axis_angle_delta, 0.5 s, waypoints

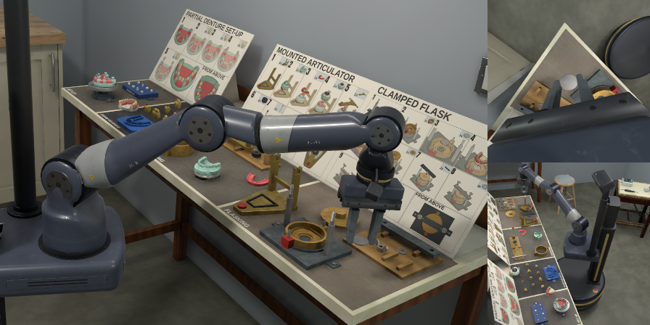R 598 -352 106, -1 0 -100, -99 16 1, 32. Base. Camera 77 -1269 690, 26 88 -41, 97 -24 10

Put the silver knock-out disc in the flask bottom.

position: -3.3 9.2 4.0; rotation: 0.08 -0.01 1.00 4.2; gripper: 0.0
base: 0.0 0.0 0.0
